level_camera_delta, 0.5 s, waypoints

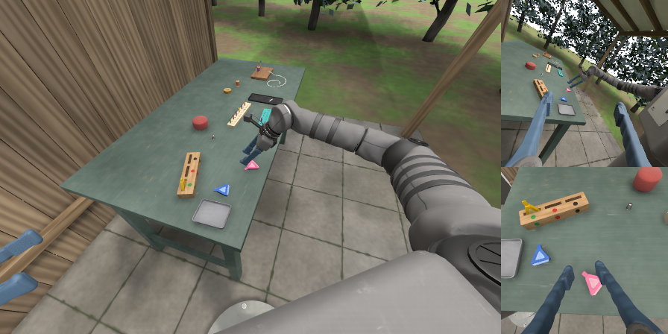R -18 544 556, -52 84 13, 16 -5 99, 44. L -377 338 101, 68 7 73, 70 -36 -62, 124. Camera 625, 0 74 67, 100 0 0

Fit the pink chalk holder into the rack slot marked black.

R497496500515573503500 L500500500
